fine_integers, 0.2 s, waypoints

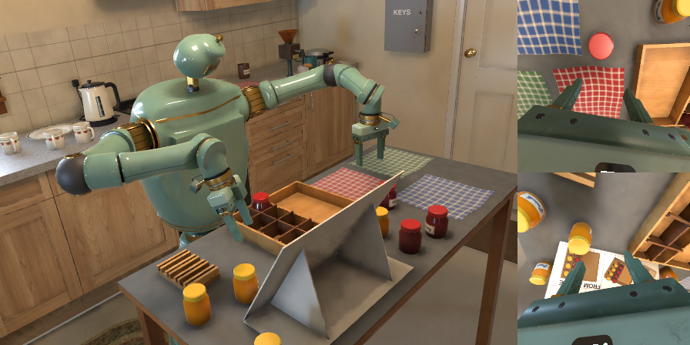R 508 -197 159, 30 15 -94, -51 86 -3, 70. L 515 347 157, 0 0 -100, -28 -96 0, 75. Base. Camera 1242 -782 716, -68 61 -40, 69 72 -9
50812,-19674,15914,-7512,27071,925,7014,51528,34660,15700,31088,-4360,63,7500,0,0,0

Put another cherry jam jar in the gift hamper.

53715,-23866,15914,-6760,26644,1018,7014,54356,34709,14700,31119,-4502,133,7500,-34,-4,-4
